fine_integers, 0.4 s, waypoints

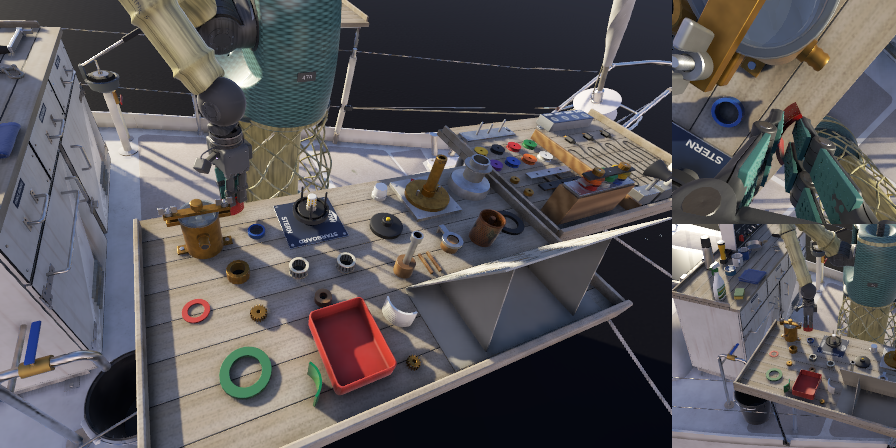R 508 -328 73, -1 0 -100, -97 -23 0, 13. Base. Camera 1131 -470 629, -57 41 -71, 48 87 12
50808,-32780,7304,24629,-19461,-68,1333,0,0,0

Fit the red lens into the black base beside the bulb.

51335,-31273,16551,29628,-10465,-16,908,9,0,4
